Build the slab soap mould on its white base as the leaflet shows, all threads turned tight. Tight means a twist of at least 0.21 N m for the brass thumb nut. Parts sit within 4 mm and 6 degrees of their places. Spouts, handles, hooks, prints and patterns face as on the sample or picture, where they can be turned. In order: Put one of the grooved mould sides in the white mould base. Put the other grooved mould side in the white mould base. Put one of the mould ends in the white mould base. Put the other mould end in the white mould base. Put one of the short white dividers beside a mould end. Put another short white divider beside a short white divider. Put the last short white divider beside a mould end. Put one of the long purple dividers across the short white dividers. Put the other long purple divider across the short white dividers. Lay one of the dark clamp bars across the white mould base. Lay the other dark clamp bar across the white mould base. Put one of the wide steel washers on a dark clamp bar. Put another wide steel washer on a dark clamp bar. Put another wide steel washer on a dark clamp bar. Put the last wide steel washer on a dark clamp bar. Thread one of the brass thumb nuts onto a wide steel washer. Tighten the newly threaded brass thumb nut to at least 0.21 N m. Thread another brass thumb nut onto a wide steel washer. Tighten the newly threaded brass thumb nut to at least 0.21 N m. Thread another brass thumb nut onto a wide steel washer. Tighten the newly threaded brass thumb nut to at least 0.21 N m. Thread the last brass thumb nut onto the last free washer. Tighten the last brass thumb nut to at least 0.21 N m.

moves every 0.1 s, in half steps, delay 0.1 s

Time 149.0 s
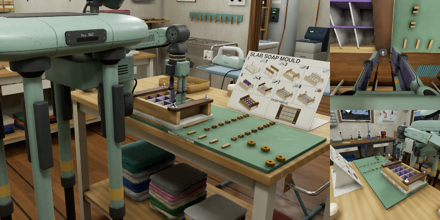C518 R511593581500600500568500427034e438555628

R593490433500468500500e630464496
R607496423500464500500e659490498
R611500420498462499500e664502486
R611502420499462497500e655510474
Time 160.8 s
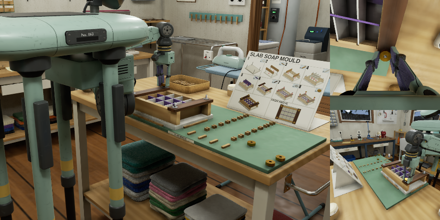C518 R499598663500600500425500566028e421563625

R500500500
hold
hold
R500498500500470500500
R500498500500440500500
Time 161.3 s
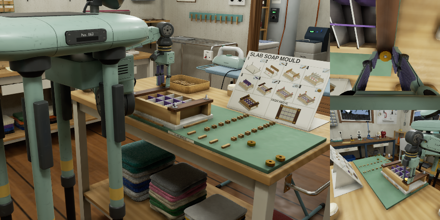C518 R499598663500600500430500572037e422563625

R499498502500410500500
R500500500500392500500
R500500500500380500500e498464485
R500500500500378500500
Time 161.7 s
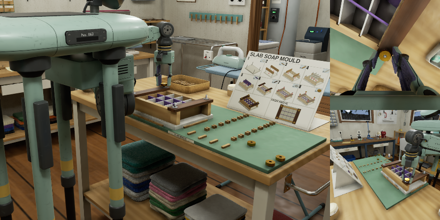C518 R499597663500600500403500523037e421560624

R500498500501378498500
R502500501501378498500
R499500502500378500500e501478491
R499500502500378500500e500490496
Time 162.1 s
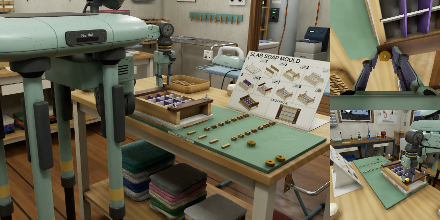C518 R499597663500600500419500441037e421552621

R500500500500378500500e500500500
R500500500500378500500e499504502
R500500500500380500500
R500500500501380498500e498500499
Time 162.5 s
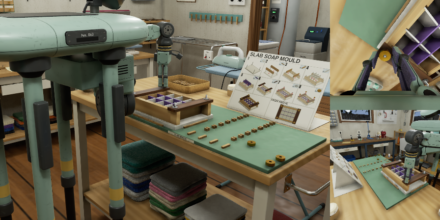C518 R499597663500600500492500400037e421551620

R498500499501378498500
R500500500500378500500e499506502
R500500500500376500500e502500501
R501500498500378500500e499514506
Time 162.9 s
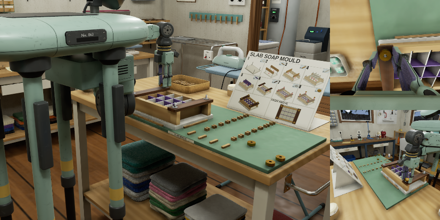C518 R499597663500600500569500428037e421550620

R498500499500380500500
R500500500500380500500e500500500
R500500500500378500500e500498500
R501500498500380500500e499506502
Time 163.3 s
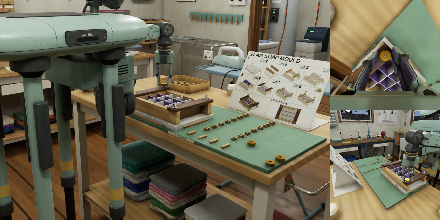C518 R499597663500600500600500505037e421551620

R500500500500396500500e499506502
R500500500500416500463
R500500500500450500500
R500500500500490500500
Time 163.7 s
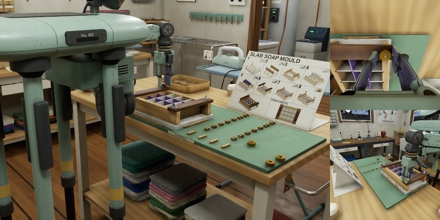C518 R499597663500600500575500567037e421551620

R500500500500530500500
R500500500500560500500
R500500500500590500500
R500500500500612500500
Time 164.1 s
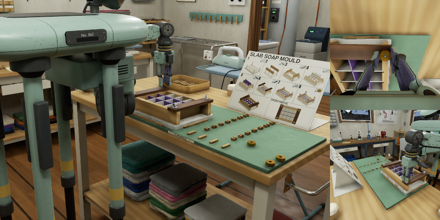C518 R499597663500600500579500562027e421552621

R500500500500622500500
R500500500500624500500
R500500500500620500500
R500500500500622500500e501512506
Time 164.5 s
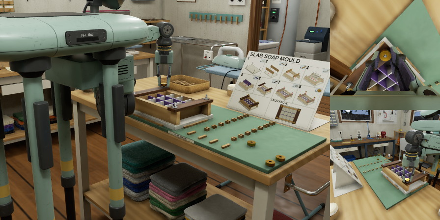C518 R499597663500600500599500485027e421558623

R501500498499622502500
R501500498499624502500e503496499
R501500498499624502500e501494498
R501500498500624500500
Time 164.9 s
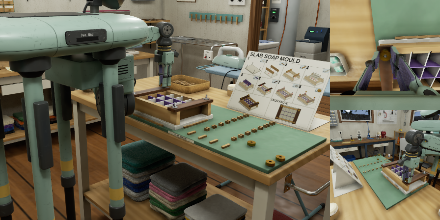C518 R499598664500600500554500416027e421561624

R501500498500624500500e501494498
R501500498500622500500
R501500498500624500500e502502501
R501500498500622500500e501494498
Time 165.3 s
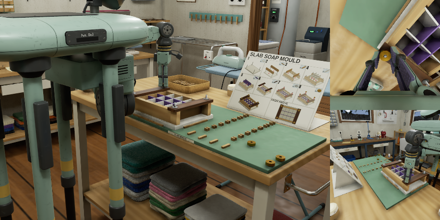C518 R499598664500600500470500405027e421560624

R501500498502622501500
R499500497502624501500e500496500
R499500497500624500500e498496499
R499500497500624500500
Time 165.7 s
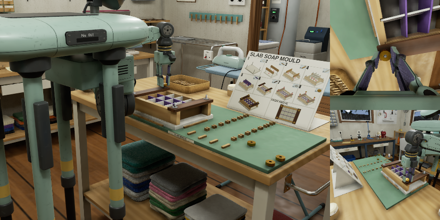C518 R500598663500600500408500460027e421560624

R499500497500624500500e501496498
R498500499499618502500
R498500499499602502500
R498500499499584502510e503514507
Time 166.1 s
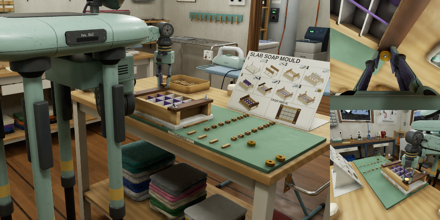C518 R500598663500600500409500542027e421560624

R500500500500548500500
R500500500
hold
hold
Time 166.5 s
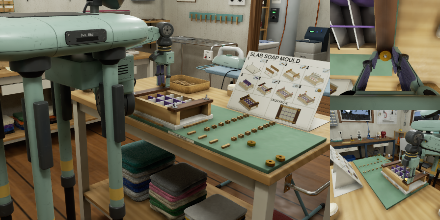C518 R499598663501600500433500574037e421562625

hold
R500500500500470500500
R500500500500440500500
R500500500500410500500
R500500500500390500500
